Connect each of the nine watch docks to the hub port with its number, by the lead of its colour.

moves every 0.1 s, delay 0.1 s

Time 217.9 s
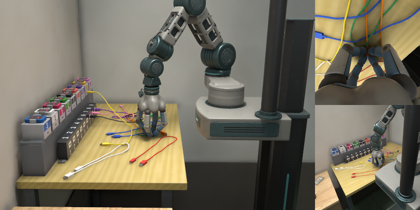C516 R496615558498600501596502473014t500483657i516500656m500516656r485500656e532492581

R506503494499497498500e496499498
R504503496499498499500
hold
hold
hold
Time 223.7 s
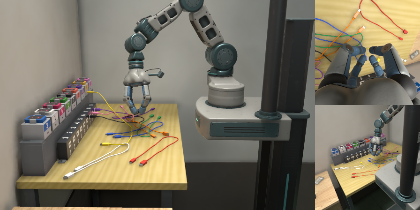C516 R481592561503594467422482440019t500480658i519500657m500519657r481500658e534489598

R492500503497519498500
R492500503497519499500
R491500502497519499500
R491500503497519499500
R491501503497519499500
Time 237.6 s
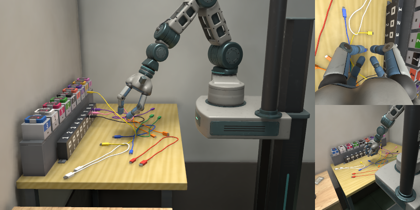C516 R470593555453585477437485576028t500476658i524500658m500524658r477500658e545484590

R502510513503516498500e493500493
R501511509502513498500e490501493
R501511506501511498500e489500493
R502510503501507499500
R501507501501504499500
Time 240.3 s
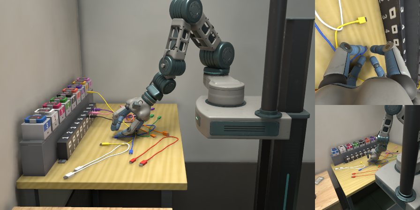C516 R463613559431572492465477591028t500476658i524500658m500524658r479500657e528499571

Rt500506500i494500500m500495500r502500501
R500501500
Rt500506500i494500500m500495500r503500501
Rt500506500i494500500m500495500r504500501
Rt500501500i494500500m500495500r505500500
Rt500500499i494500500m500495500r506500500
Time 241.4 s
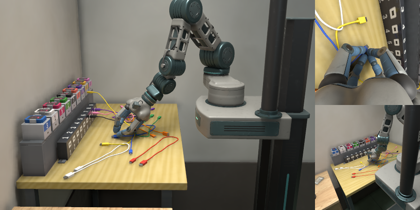C516 R463613559431572492465477591013t500480658i510500659m500512659r488500658e528499571

Ri492500499m500492499r507500499
Rm500491498r508500498
Rt500510495i483500490m500484490r515500491
Rt500519490i471500479m500471479r527500481
Rt500526485i462500468m500462469r536500471
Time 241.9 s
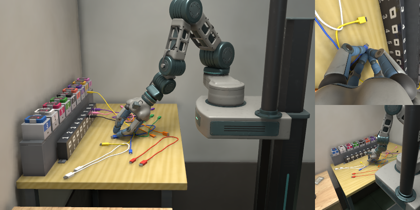C516 R463613559431572492465477591012t500480658i508500660m500511660r491500659e527499571

Rt500525485i463500470
Ri464500471m500463471r534500473
R500501500
hold
hold
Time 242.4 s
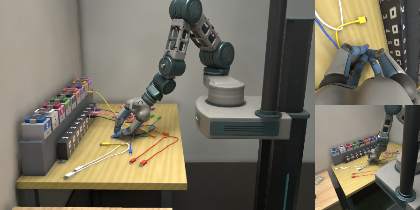C516 R462613558431572492465477591011t500480658i506500659m500511659r492500658e527499571

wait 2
R500502500
hold
R500501500500500500500
hold
R500499500
R500497500
R499496500
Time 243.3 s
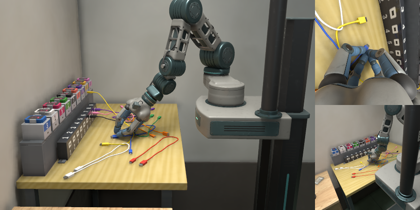C516 R463613559431572491465477591011t500480658i506500659m500511659r492500657e528498571

R499494500
R498490500
R497486500
R496484500
R495485499
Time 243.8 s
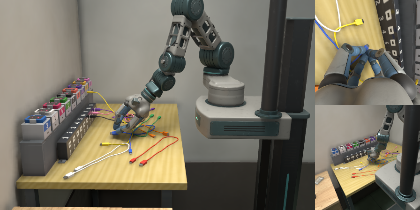C516 R462608559431572491465477591011t500480658i506500659m500511659r492500657e530494574

R495488499
R496492500
hold
hold
hold
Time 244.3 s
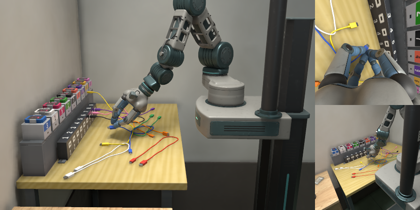C516 R460604558431572491465477591011t500480658i506500659m500511659r492500657e531492576

R499494499499501500500
R498488497498502500500
R495483493495505500500
R492482488493508499500
R486486482491510499500e495495496
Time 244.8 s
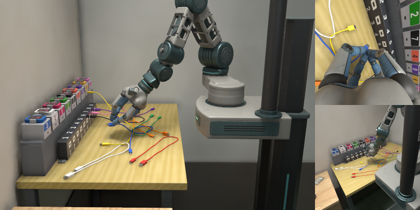C516 R458598556431572491470482594011t500480658i506500659m500511659r492500657e534489578

R481493478490511499500e484499489
R474502477490512499500e478507484
R472509479490512499500
R473513483492509500500
R475515488494506500500
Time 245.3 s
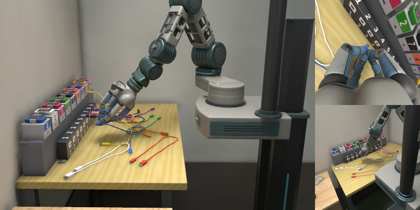C516 R448597546431572493488498599011t500480658i506500659m500511659r492500657e526492572

R480514493497504500500
R485512496
R490508499499500501500
R493505500
hold
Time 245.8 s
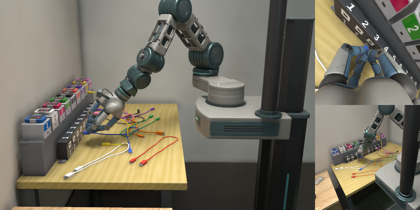C516 R438604542431572493494504600011t500480658i506500659m500511659r492500657e517499567

hold
hold
hold
hold
hold
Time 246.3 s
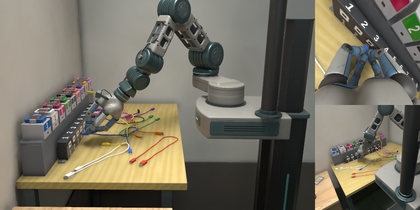C516 R438605542430571493494504600011t500480658i506500659m500511659r492500657e516499567

hold
hold
R497500500500501499500
R494500500500502497500
R494500501
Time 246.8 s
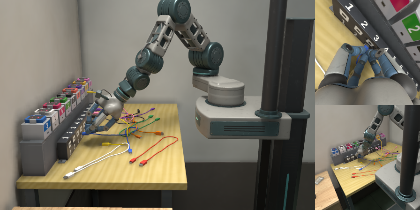C516 R437605542431572494495504600011t500480658i506500659m500511659r492500657e515499567

R495500500
R497500500
R497500500
R496500500
R496500500
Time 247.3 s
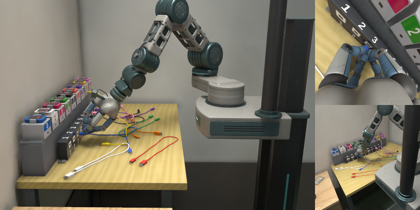C516 R435605542432573494496504600011t500480658i506500659m500511659r492500657e514499567

R496500500
hold
hold
hold
R499500500i465500472m500464472r533500474
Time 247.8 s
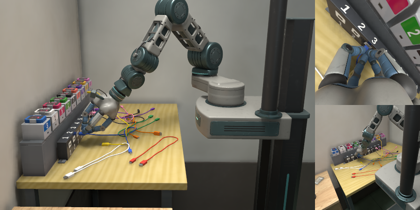C516 R435605542433574494495504600011t500480658i506500659m500511659r492500657e514499567

R500500500500500500500t500519490i476500481m500474481r523500483
R500500500502499500500t500507496i498500494m500494493r503500494
R500500500504497500500t500499499i515500499m500509498r488500499
R501500499507494500500t500498500i515500500m500511500r486500501
R502499498510492500500t500497500m500509500r486500502
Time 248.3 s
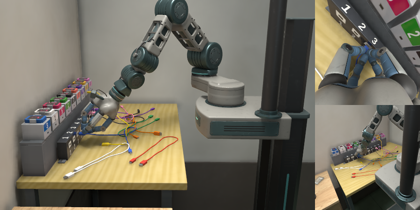C516 R434605542433574494493501600014t500480657i509500656m500513657r490500655e514499567

R502499496512490501500r492500502
R502500496513490501500m500502500
R501501496513490501500r499500500
R501501496513490501500t500501500r501500500
R500502497513490501500
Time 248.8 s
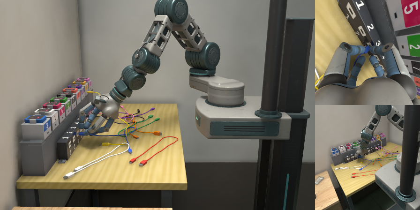C516 R435605541432573499475478594025t500477657i522500658m500522657r477500658e513499563

R500502497512490501500r501500500
R499503498512490501500
R499503498513490501500
R499502498513490501500
R500501498512490501500
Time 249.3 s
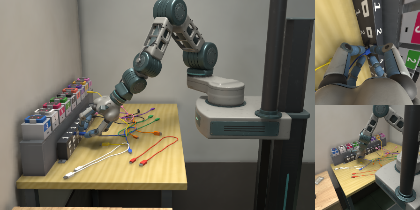C516 R435606539430571503459457580024t500478657i522500658m500522657r478500657e512501558

R500501499507494500500
hold
R500500500500500500500
hold
Rt500504500i494500500m500495500r505500500
R501500500
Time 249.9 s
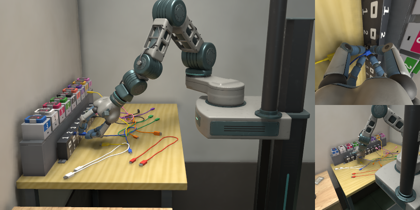C516 R435606539430571504454450573023t500479657i521500658m500521657r479500658e512501557

R502501500t500504500m500495500r505500500
Rt500505500i495500500m500495500r505500500
Rm500496500
Rt500505498i491500496m500492496r508500496
Rt500509495i484500492m500485492r516500492
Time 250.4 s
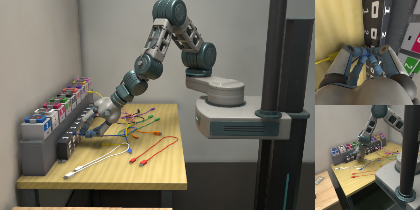C516 R436607539430571504454450573009t500485657i514500657m500514657r485500658e512501557

R498499501500498500500t500505497i491500495m500492496r510500495
R497499502500497500500t500505498i492500496m500493497r510500496
R496499502t500507497i490500495m500492496r512500494
R494500501i488500494m500490495r514500493
R493500500t500509496i487500493m500489494r515500492
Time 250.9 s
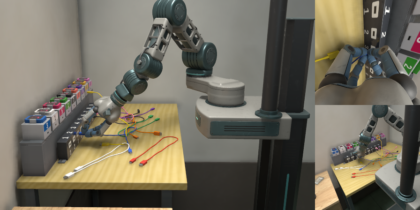C516 R435606539430571502451450572005t500486656i511500656m500510655r486500657e512501558

R493500500m500489494
R492500501t500508496
R491501501500500501500i488500494m500490495r514500493
R490501501
R491501501t500507496i489500494m500491495r513500493
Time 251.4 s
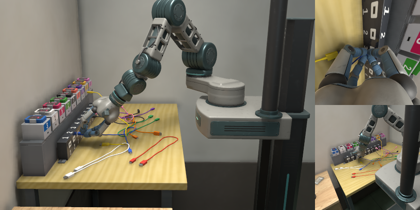C516 R434606539430571502451450572004t500486656i510500656m500510655r486500657e511501558

Rt500507497
Ri490500495m500492496r512500494
Ri489500494m500491495r513500493
hold
R493501501
R497501501i490500495m500492496r512500494
R500500500t500506497
R500500500t500503498i495500497m500497498r507500496
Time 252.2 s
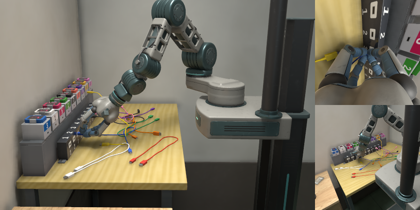C516 R434606539429571502451450572005t500486657i511500656m500510655r486500657e511501558

Rt500496500i505500500m500506501r498500499
Rt500492501i511500501m500512502r492500500
R500501500t500491501i511500501r491500500
Rr492500501
R501500500t500498501r496500501
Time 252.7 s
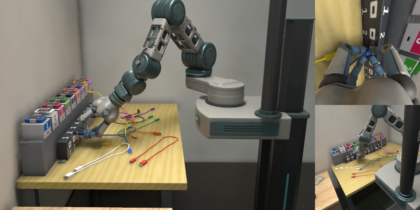C516 R434606539429571502452450572024t500477657i521500657m500521657r478500657e511501558

hold
Rt500501500
Rr501500500
hold
R500499500
R501499500
R503497500
R506495500
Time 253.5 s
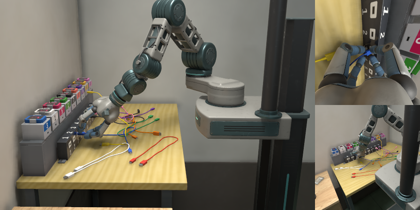C516 R434606539429571502452450572025t500478658i522500657m500522658r478500657e512500558

R510491500
R513489499
R515488499
R516488500
R514490500
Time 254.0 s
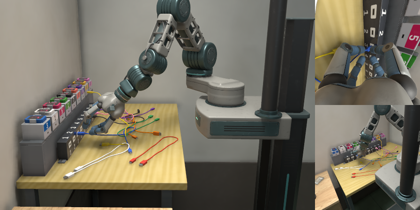C516 R441601539429571502452450572025t500478658i522500657m500522658r478500657e518496560

R510492500
R505496499
hold
R500500500
hold
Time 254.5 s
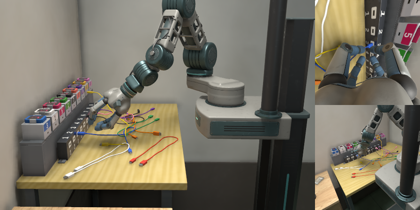C516 R444598539429571502452450572025t500478658i522500657m500522658r478500657e520494561

R501500500t500501500i499500500m500498500r501500500
R505498500499501499500m500499500
R510496500498503497500
R516494500496505496500
R519493500495507494500
R520493500493510493500
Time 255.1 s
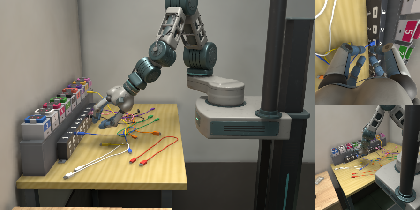C516 R450596539434575503454456577023t500479658i521500657m500521657r479500657e524491564

R520495500492511492500
R518498500492511492500
R516501499492511492500t500498500i502500500m500502500r498500500
R513503499492510492500
R511505499492509493500t500498500m500502500
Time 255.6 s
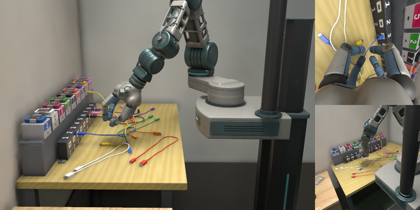C516 R460595539446584503466474590025t500478658i523500657m500522658r478500657e528487569

R508507500494508495500e503503503
R505508499495506496500
R503508499496504497500
R500507500
R500504500499501499500
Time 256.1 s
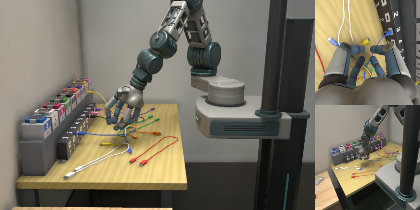C516 R463599539451587501474484595027t500477658i523500657m500523658r477500657e528489570

R500501500
hold
hold
R496502500500500502500
R492505501501500505500
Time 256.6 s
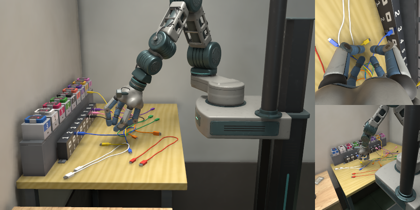C516 R462600539451587501474484595027t500477658i523500657m500523658r477500657e527489569

R488510501501501509500
R486515500501501513500
R488517500501501514500
R491517500501501513500e492519471
R494515500500501510500e491515474
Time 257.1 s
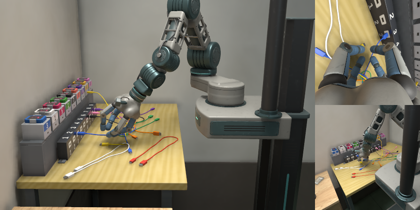C516 R456607539435576503480478595027t500477658i523500657m500523658r477500657e524497558

R495514499500500506500e492514480
R497512500500500503500e494511487
R499509501e494507490
R499506500
R499504500
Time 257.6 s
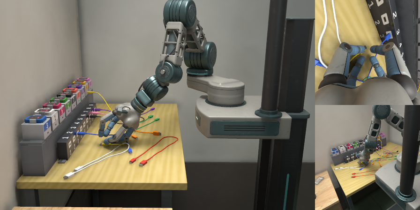C516 R454613539430572503481477596027t500477658i523500657m500523658r477500657e521502551

hold
Rr498500501
Rr497500501
hold
Rt500505500i495500500m500495500r502500501
hold
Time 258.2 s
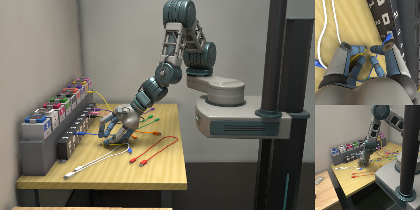C516 R454613539430572503481477596026t500477658i523500657m500523658r479500657e520502551

R500501500t500505500m500495500r503500501
Rt500505500i495500500m500495500r504500501
Rt500501500i495500500m500495500r504500500
Ri495500500m500495500r505500500
Rt500500499i495500500m500495500r507500499
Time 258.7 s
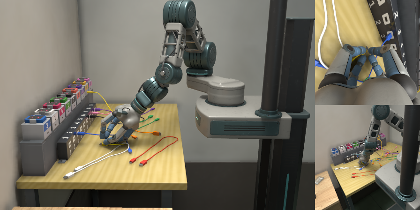C516 R454613539430572503481477596015t500481658i515500657m500515658r482500658e520502551

Ri495500500m500495500
Ri495500500m500495500r507500499
Ri495500500m500494500r506500499
Ri494500499m500494499r506500499
Ri494500499r507500499
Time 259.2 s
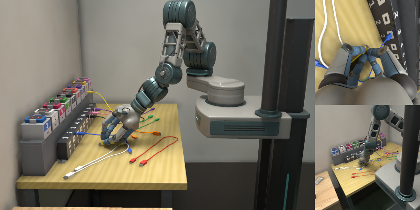C516 R454613539430572503481477596012t500480658i511500659m500511659r488500658e520502551

Rt500506498i492500496m500491495r508500496
Rt500515493i479500487m500478486r521500487
Rt500523487i468500476m500466475r532500476
Rt500525485i465500473m500463472r534500474
Ri467500474m500464472
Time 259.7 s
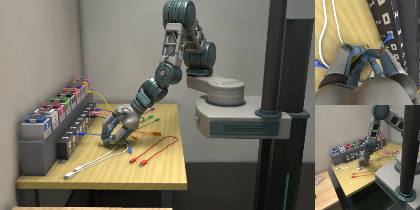C516 R454613539430572503481477596010t500480658i508500657m500509658r491500657e520502551

hold
hold
R500501500
hold
hold
R500501500
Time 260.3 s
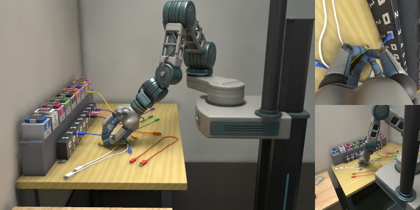C516 R454613539430572503481477596010t500480658i508500657m500510658r492500657e520503551

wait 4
R500499500
R500497500
R500495500
R499494501
R498490500
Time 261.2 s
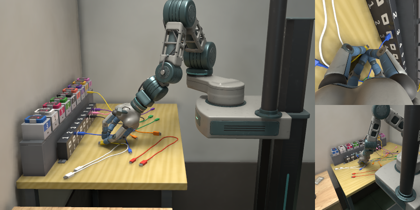C516 R454612539430572503481477596010t500480658i508500657m500509658r491500657e521501552

R497486500
R496485500
R495485501
R495488500
R496492500
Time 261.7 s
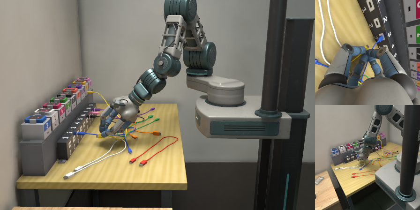C516 R452604539430572503481477596010t500480658i508500657m500510658r491500657e522496557

hold
hold
hold
R500494502499500500500
R500488506498501500500
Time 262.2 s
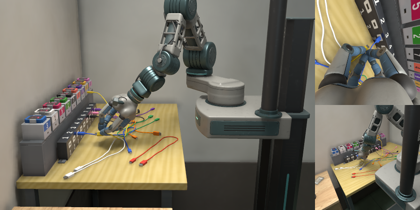C516 R451603539430572503481478596010t500480658i508500657m500510658r491500657e522495558

R500482516495501501500
R499481526493501501500
R498484537491502501500
R497490544490502501500
R495496547490502500500
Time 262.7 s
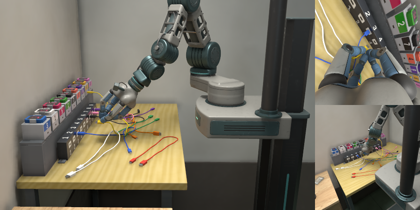C516 R450595554429571496484490598010t500480658i508500657m500510658r491500657e526488574

R494501548491502500500e504497539
R491507547491501500500e499504538
R489511544491501501500e491508535
R486514537492501500500e484511530
R484517527494501500500e481514523
